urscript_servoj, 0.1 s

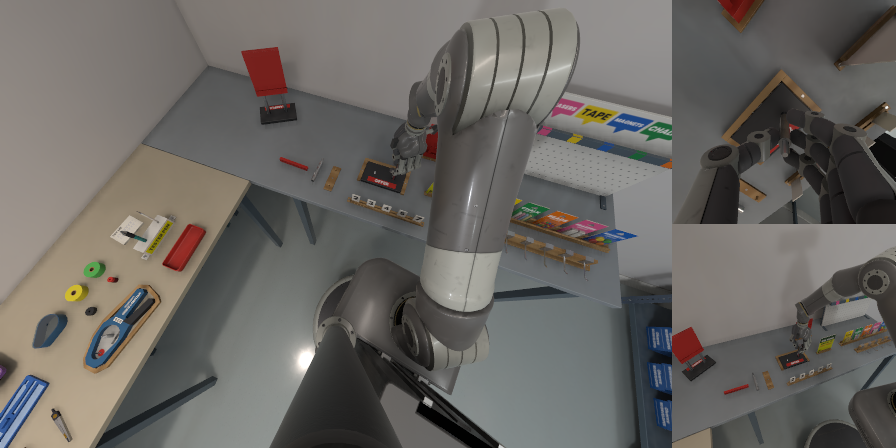R joints -39 36 -17 103 2 50 131, 552 235 113, 0 0 -100, -65 -76 0, 11, tips 0 -17 175, 30 11 176, 0 17 178, -30 10 176. Torso joints 823. Base. Camera -11 185 816, 31 18 -93, 50 -87 0
servoj([-0.6860, 0.6249, -0.3054, 1.8025, 0.0273, 0.8794, 2.2868])
rq_move(237)
set_thumb([0.000, -0.017, 0.175])
set_index([0.030, 0.011, 0.176])
set_middle([0.000, 0.017, 0.178])
set_ring([-0.030, 0.010, 0.176])
set_torso([0.823])
set_base([0.000, 0.000, 0.0000])

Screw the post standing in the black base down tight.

servoj([-0.6852, 0.6215, -0.3049, 1.8061, 0.0252, 0.8780, 2.2826])
rq_move(255)
set_thumb([0.000, -0.010, 0.172])
set_index([0.030, 0.012, 0.176])
set_middle([0.000, 0.010, 0.176])
set_ring([-0.030, 0.010, 0.175])
set_base([0.000, 0.000, -0.0001])
